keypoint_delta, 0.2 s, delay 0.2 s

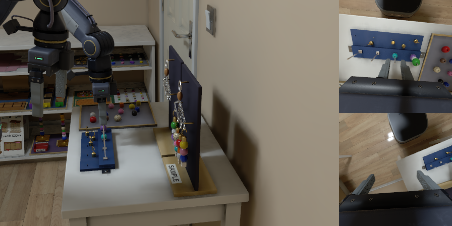R -252 326 855, -12 99 0, 14 2 99, 110. L -196 509 1186, 0 100 0, -17 0 99, 27. Base. Camera 594, 0 38 92, 100 0 0

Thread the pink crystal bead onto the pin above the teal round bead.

R500500500 L506487550499499505500499495 B500500500
